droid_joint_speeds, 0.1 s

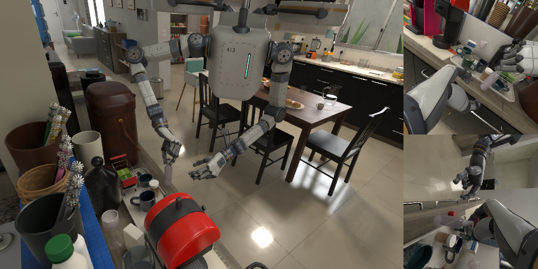R joints 43 74 -95 107 72 4 -69, 385 -221 139, 63 -5 -77, 9 100 0, 0, tips 16 36 124, 16 57 125, 6 45 63, -10 42 56, -22 42 51. L joints -2 10 -44 78 63 -8 11, 345 -118 87, -1 -87 -50, -100 0 1, 51, tips 15 -14 124, 24 -80 125, 7 -80 125, -10 -40 66, -21 -39 60. Torso joints 848. Camera 1075 -9 694, -86 -10 -50, -16 99 7

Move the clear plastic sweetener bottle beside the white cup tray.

[0.17, -0.09, -0.27, -0.09, 0.23, 0.12, -0.19, 1.00, 0.000, 0.000, 0.000, 0.000, 0.000, 0.000, 0.000, 0.000, 0.000, 0.000, 0.000, 0.000, 0.000, 0.000, 0.000, 0.01, 0.01, -0.01, -0.01, 0.01, 0.01, 0.00, 0.47, 0.000, 0.000, 0.000, 0.000, 0.000, 0.000, 0.000, 0.000, 0.000, 0.000, 0.000, 0.000, 0.000, 0.000, 0.000, 0.001]
